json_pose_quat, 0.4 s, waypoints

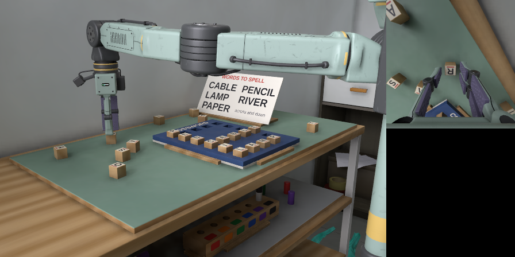R 745 448 60, 0 0 -100, 97 -25 0, 40. Base. Camera -298 618 335, 90 -36 -27, -37 -93 -1
{"arm": {"position": [0.745, 0.448, 0.060], "rotation": [0.001, -0.790, -0.613, 0.001], "gripper": 0.040}, "base": [0.000, 0.000, 0.000]}

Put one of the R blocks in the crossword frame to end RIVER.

{"arm": {"position": [0.745, 0.447, 0.045], "rotation": [0.001, -0.790, -0.613, 0.000], "gripper": 0.016}}
